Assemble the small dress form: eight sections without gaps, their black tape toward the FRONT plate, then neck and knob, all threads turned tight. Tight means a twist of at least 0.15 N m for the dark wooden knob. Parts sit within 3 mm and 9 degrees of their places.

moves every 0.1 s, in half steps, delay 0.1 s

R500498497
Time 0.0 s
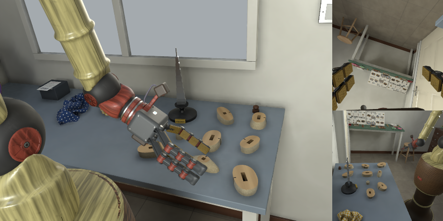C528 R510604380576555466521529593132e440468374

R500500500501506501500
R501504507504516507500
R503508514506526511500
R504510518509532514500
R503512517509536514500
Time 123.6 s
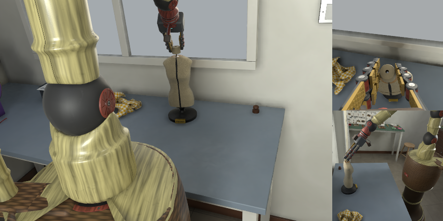C528 R501589551506576564598507483031e470475426

R500508497
R500510497
R500510497
R501504499
hold
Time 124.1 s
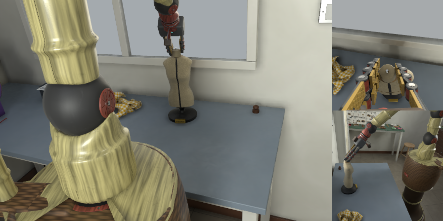C528 R501592551506576564598507483031e471478426

hold
R500498497
hold
hold
hold
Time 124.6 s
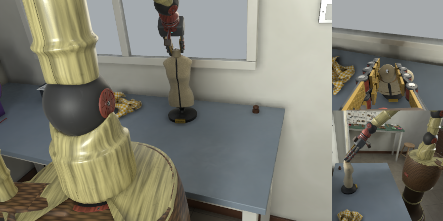C528 R501592551506576565598507483031e471478426

R500498497500500500521
R500502497
R500504497
hold
R500504497500500500500
hold
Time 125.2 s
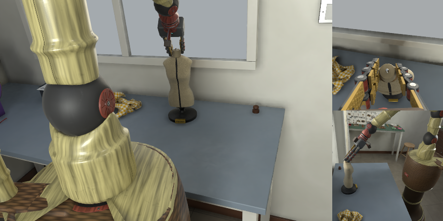C528 R501593551506576564598507483037e471478426

hold
hold
hold
hold
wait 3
R500498497
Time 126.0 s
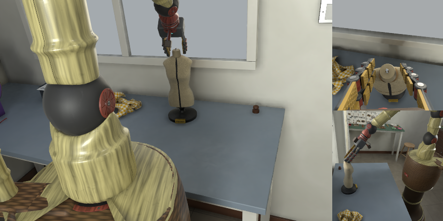C528 R501593551506576565598507483053e471478426

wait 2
R500486489
R500474477
R504454465497500500500
R512444456492500500500
R532456456487502502500
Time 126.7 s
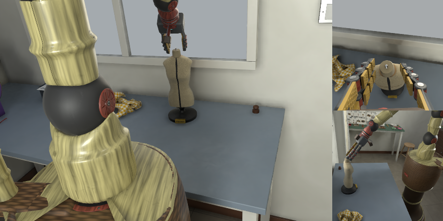C528 R501587546506577564598506483053e470475422

R555484461483504503500
R579514471482506502500
R593536479482506502500
R596552485483506503500
R593556487484506502500
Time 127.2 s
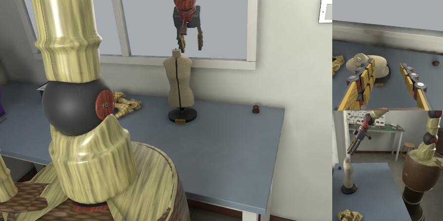C528 R519589539507585552598505479053e476469424

R588562490486508500500
R583566495486508500500
R578570500484508502500
R575572503484506502500
R576572505486506500500
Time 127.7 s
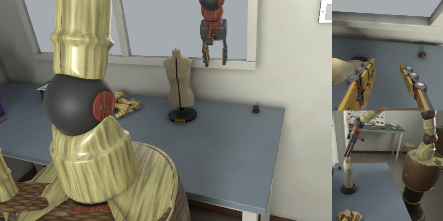C528 R541606538507592538596504472053e490481437

R575572503487508502500
R576570502487508502500
R576570502487506502500
R576570502487506502500
R574570502486506503500
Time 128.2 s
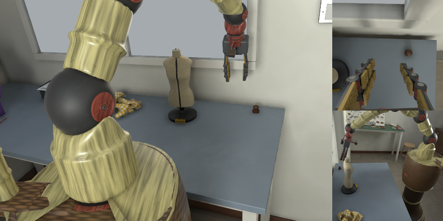C528 R562626540506596526594502467053e505500449

R572568503487508502500
R567566503489506500500
R551560502490504499500
R537550502493504499500
R520534503
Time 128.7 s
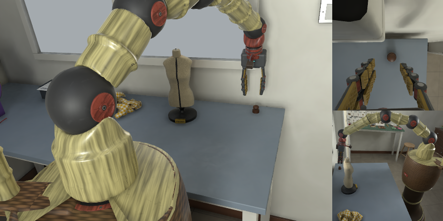C528 R579644542505599514593500462053e517525457

R507520501500502500500
R500506500
hold
hold
hold
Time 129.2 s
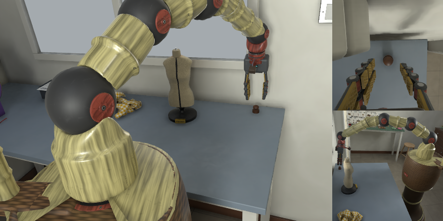C528 R581648542505599513592500461053e520533459

hold
hold
R494494500
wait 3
R499510496
R500526494
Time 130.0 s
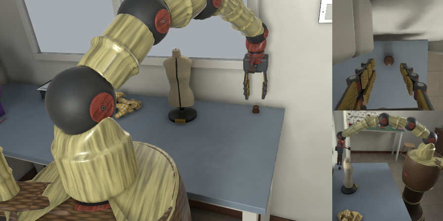C528 R581648543505599513592500461053e519532459

R500544494
R501548499
R500550500
R500542503501500499460
R499532501501500499460
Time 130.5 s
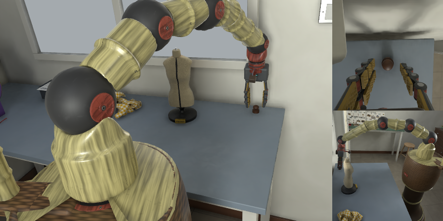C528 R582659543505599513592501461053e521541460

R499522501500500500460
R497510500
hold
R497494497501500499460
R497494497501500499464
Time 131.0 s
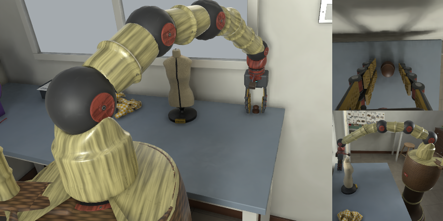C528 R582666544505599513592501461044e521547461

R497496497
hold
hold
hold
hold
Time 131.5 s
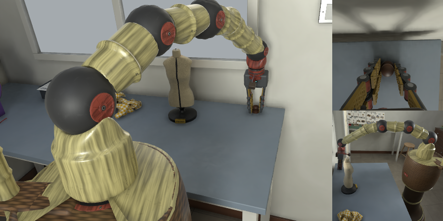C528 R582665543505599513592500461028e521546461

R497484497
R494470497
R486444497
R473426493
R456410494500498500500
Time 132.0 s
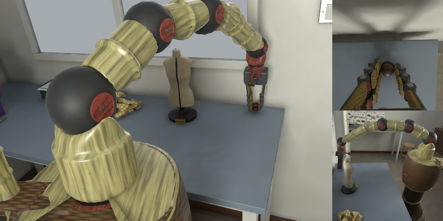C528 R581661543505599513592500461028e520541460

R440408492
R431412497
R426414501
R429416507
R431414511
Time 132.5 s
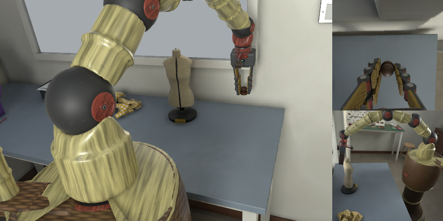C528 R566639542506599514592500462028e511517457

R432412515
R431410517
R429412515
R427414515
R427414515
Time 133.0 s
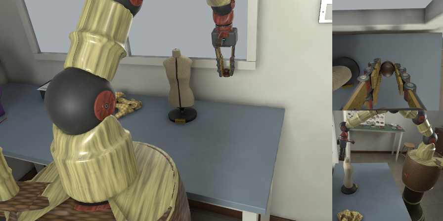C528 R549617546506599514592500462028e499501454

R427414512
R428414514
R429414512
R428416514
R424420515
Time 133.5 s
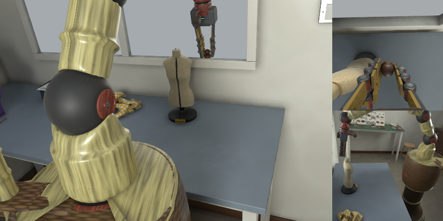C528 R531596549506599514592500462028e487488450

R418430515
R413444515
R415464512
R427480510
R448494505
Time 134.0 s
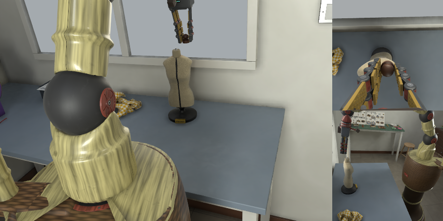C528 R510581553506599513592500462028e476481448

R467502502
R484500499
hold
hold
hold
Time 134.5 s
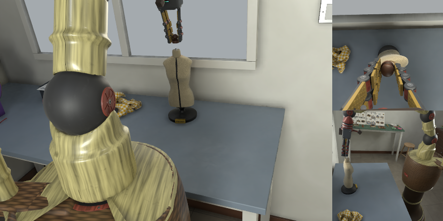C528 R501581554505599513592500462028e473480448

hold
hold
R503498497
hold
R503498497
hold
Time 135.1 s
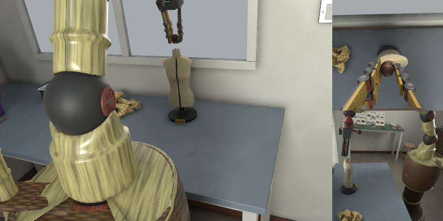C528 R502581554505599513592500462028e473480448

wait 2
R497502486
R494506477
R494510477
R496510485
R500508492
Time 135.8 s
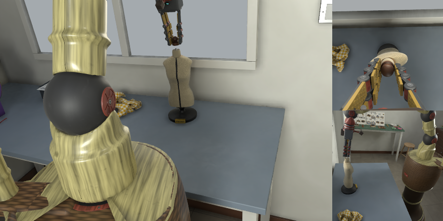C528 R501583551505599514592500462028e472478446

hold
hold
R500496497
hold
hold
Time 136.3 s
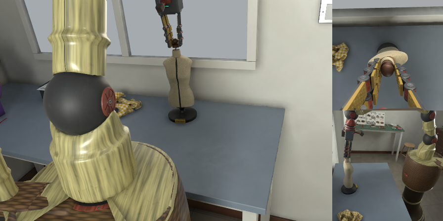C528 R501584550505599513592500462028e472478446

R500498497
R500502497
R500506497
R500506497
R500504497
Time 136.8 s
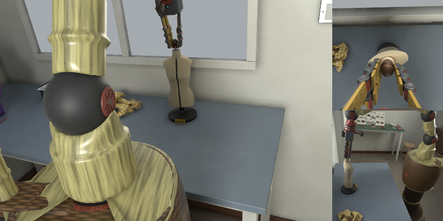C528 R501585550505599513592500462028e472479446

R500504497
R500504497
hold
hold
R499500496500500500513
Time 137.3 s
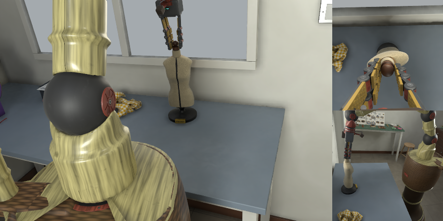C528 R501587550505599513592500462028e472479446

hold
hold
hold
hold
hold
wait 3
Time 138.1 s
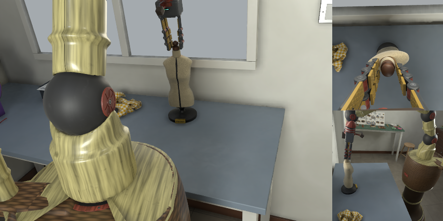C528 R501587550505599513592500462039e472479446

hold
R501496499496500501500
R500496500490500504500
R501498501485500507500
R503500503482500507500
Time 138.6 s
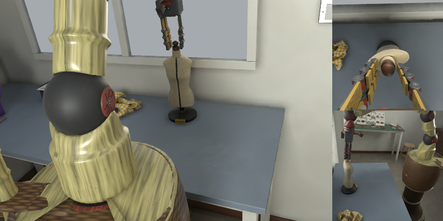C528 R500587550503600509592500462041e473481448

R501500501485478504500
R501498499492438503500
R499494496499408501500
R500494494501398501500
R499496496500396500500
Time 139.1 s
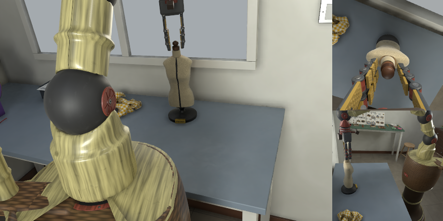C528 R501587551500600500600500508041e475486454

R500498497500396500500
R500498500500396500500
R501498499500396500500
R500496497500396500500
R500496497501396501500
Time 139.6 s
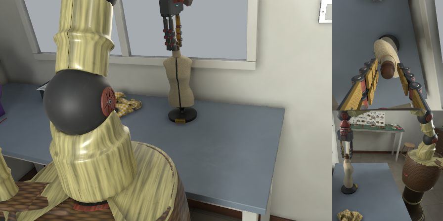C528 R501587551500600500553500585041e475486454

R500496497501396501500
R501496496500398500500
R500496497500398500500
R500498497500396500500
R500498497500396500500
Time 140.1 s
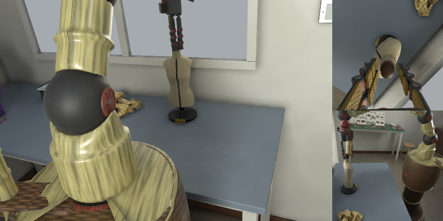C528 R501587551500600500463500593041e475486454

R500496497500396500500
R500496497501420501467
hold
R501496496500496500500
R500496497500510500500
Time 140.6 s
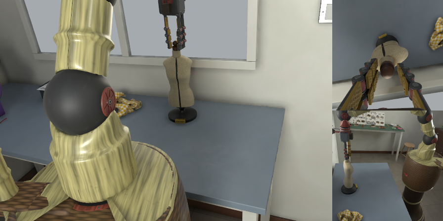C528 R501587551500600500415500553041e475486454

R500496497500536500500
R500498497500574500500
R500496497500602500500
R500496497500612500500
R500496497500614500500
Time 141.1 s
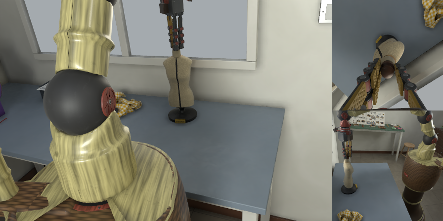C528 R501587551499600500457500590028e475486454

R500496497500614500500
R497496497499612499500
R497496497499612499500
R497496497500614500500
R497496497500614500500
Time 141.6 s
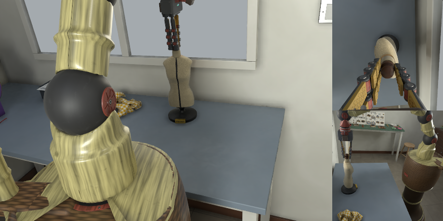C528 R501587551500600500554500584028e475486454

R497496497500614500500
R497496497500612500500
R497496497500612500500
R497496497500614500500
R497496497500614500500
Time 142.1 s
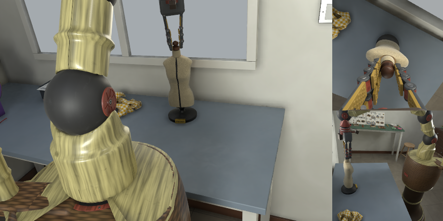C528 R501587551500600500600500498028e475486454

R497496497500612500500
R499496499500612500500
R499496499501614499500
R499496499501614499500
R499496499500614500500
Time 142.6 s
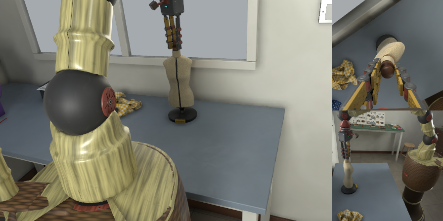C528 R501587551500600500550500414028e475486454

R499496499500614500500
R499496499500612500500
R499496499501612499500
R499496499501614499500
R499496499501614499500
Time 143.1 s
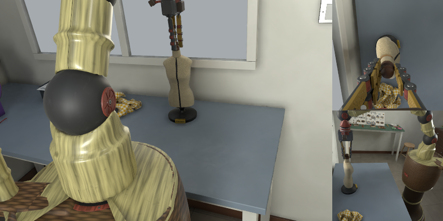C528 R501587551500600500453500412028e475486454

R499496499501612499500
R499496499501612499500
R499496499501614499500
R499496499501590499500
R499496499501546499500
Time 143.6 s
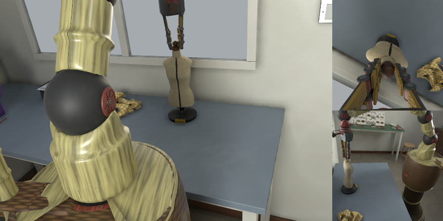C528 R501587551500600499400500493028e475486454

hold
hold
R499496499501496499513
R499496499500494500500
R499496499500490500500
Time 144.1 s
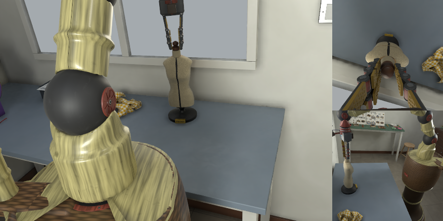C528 R501587551500600500400500503028e475486454

R499496499501480499500
R500498497501444499500
R500498494500408500500
R501496496500390500500
R500496497500386500500
